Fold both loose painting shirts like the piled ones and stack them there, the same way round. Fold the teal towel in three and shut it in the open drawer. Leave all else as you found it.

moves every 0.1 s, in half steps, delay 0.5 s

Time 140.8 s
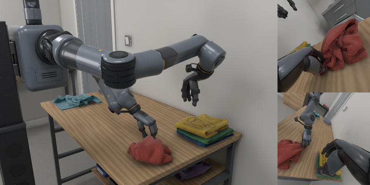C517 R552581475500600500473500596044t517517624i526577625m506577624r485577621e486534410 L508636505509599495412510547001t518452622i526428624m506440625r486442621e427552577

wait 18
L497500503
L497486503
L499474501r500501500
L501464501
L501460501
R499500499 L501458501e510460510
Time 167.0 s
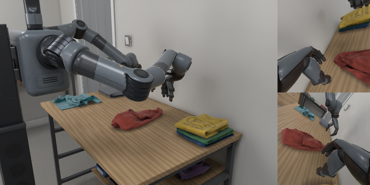C517 R536596537498600505472495596049t517514624i527580625m506580625r484580621e497553438 L510605613501600500400501504051t517487624i527420624m506420624r484420621e411511606

R499514527 L465500511499524501500
R498514526499500499500 L465502511499522501500
R498512523 L468502508500520500500
R496512521499502499500 L469504506500520500500
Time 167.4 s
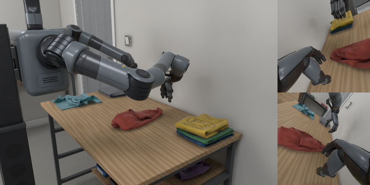C517 R535600544499600503472497596049t517514624i527580625m506580625r484580621e498554445 L502605616500600500403500525051t517487624i527420624m506420624r484420621e401518613

R498512520 L470504505500518500500
R499510518499500499500 L473502505500516500500
R499508516 L477502503499514501500
R499506510 L486502503499508501500
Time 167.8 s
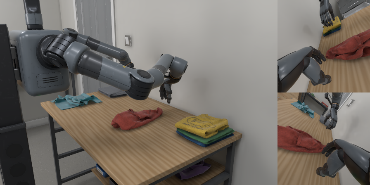C517 R535603550500600502472498596049t517514624i527580625m506580625r484580621e499556450 L494605619500600500409500542051t517487624i527420624m506420624r484420621e394522616

hold
hold
hold
hold
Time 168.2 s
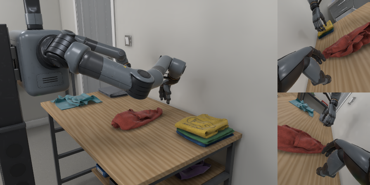C517 R534605554500600500472500596049t517514624i527580625m506580625r484580621e499556455 L488606619500600500416500554051t517487624i527420624m506420624r484420621e389525618

R493500510500498500500t500498500i500502500m500502500r500502500 L499500501
R485500519t500496500i500503500m500503500r500503500 L497500503
R481500526500496497500t500497500 L496500504
R479502527501496496500 L493500504501502501500
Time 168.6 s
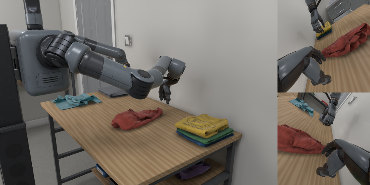C517 R534606555500600500472500596049t517514624i527580625m506580625r484580621e499557456 L487606620500600499417500556051t517487624i527420624m506420624r484420621e389525618

R478504529501496496500 L493500504
R477506527500496497500 L494500503e499494501
R477508530501496496500 L494502503e499494501
R477510530503494497500 L493502504
